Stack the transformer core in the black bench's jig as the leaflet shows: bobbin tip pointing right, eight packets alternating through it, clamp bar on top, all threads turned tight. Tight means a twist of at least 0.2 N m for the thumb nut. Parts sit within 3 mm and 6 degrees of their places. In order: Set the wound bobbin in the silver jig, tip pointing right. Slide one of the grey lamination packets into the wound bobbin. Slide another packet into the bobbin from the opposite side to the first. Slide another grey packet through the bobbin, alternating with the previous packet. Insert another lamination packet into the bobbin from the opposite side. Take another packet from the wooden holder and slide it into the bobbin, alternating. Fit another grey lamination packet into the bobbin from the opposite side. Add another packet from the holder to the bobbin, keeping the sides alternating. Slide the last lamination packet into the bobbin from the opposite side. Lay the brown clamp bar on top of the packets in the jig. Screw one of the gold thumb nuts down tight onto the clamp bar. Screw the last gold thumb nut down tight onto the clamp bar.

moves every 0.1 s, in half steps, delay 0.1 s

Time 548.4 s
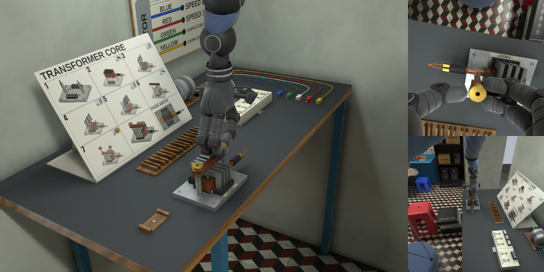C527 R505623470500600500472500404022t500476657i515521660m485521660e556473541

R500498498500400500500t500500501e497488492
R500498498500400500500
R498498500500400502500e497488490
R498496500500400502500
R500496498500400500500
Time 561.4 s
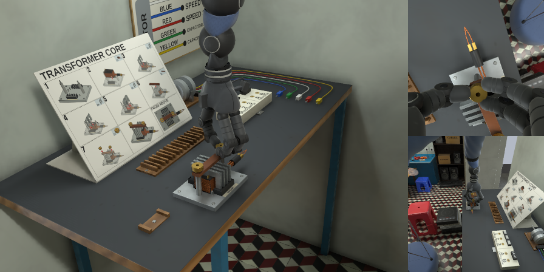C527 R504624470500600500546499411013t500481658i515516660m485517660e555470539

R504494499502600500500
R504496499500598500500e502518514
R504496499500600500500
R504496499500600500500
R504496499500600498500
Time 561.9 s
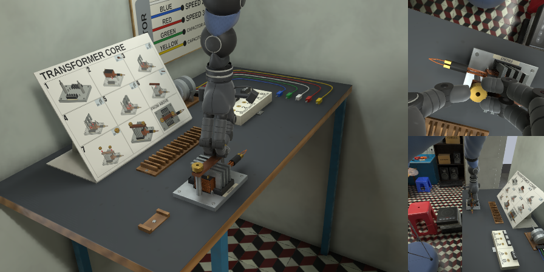C527 R505623470500600500458500409013t500481658i515516660m485517660e556473542

R505496497500600498500e498518512
R503496496500600500500
R503496496500598500500
R503498496500590500500e501518510
R502498498500554500500
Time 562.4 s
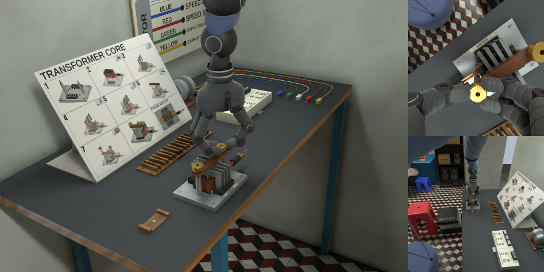C527 R505624469500600500401500484013t500481658i515516659m485516660e556478545

R502496498500520500500
hold
Ri500496499m500494497
Rt500503499i500498500m500497498
R502496498500496500500t500501500i500499500m500499500
R502496500500488500500t500499500i500501500m500501500
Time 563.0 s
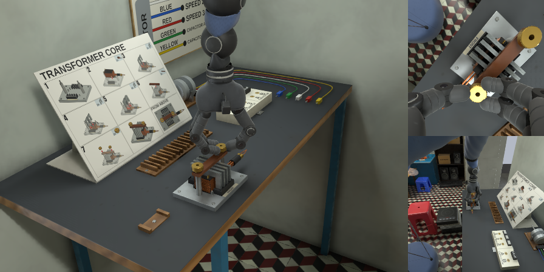C527 R505624469500600500400500492013t500481659i515516660m485517660e556479545

R502498500500474500500t500498499i500502499m500502500
R502498500500456500500t500497499i500504499m500504499
R502496500502430500500m500504500
R502496500500410500500t500498500e499486492
R502496500500402500500
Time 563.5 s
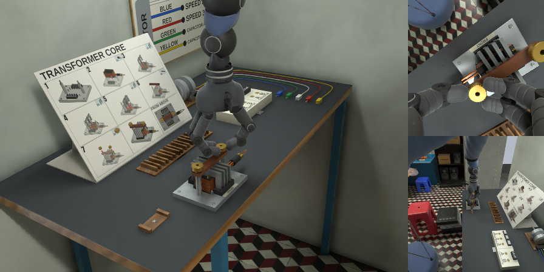C527 R505624469500600500408500461020t500477658i515520659m485520660e556477544

R502496500500400502500
R502496500500402502500
R500496500500402500500i500501501e497488490
R500496500500400500500
R500496498500400500500
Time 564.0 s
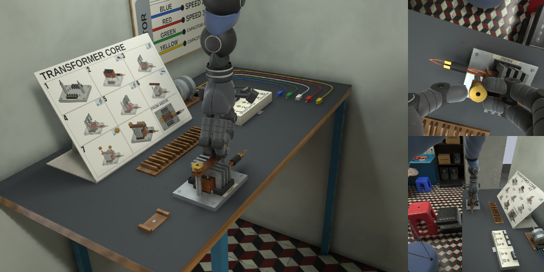C527 R505623470500600500483500401022t500476658i515521660m485521660e556472540

R500498498500400500500e495488489
R498498498500400502500
R498496498500400502500
R500496498500400500500e496486487
R500496498500400500500
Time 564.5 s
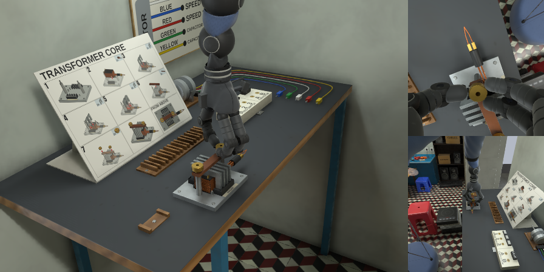C527 R504623469500600500568500426023t500476658i515521660m485521660e555468537

R500496498500400502500
R502498498500402502500e497488490
R504498499500402500500
R504498499500402500500
R503496496500400502500
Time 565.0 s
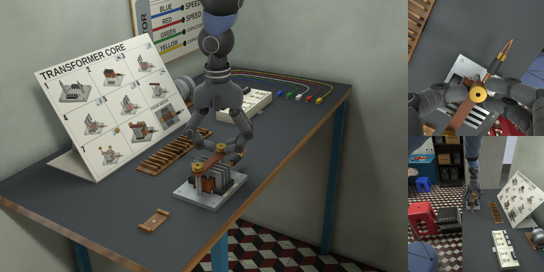C527 R504623469500600500600500508023t500476658i515521660m485521660e554464533

R503496496500400502500e498488486
R505496497500400500500
R505496497500402500500
R504496499500400500500e495488489
R504498499500400500500
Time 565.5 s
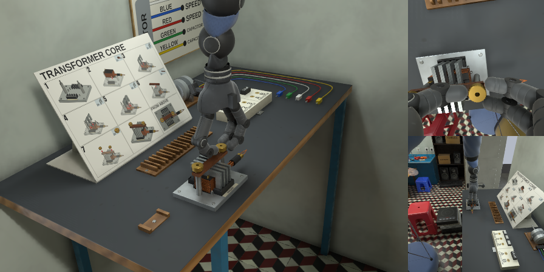C527 R504623469500600500555500584023t500476658i515521660m485521660e553459528

R504498499500402500500e496490487
R504498499498400500500
R504496499498400500500e500490488
R504496499500400502500
R506498499500402502500
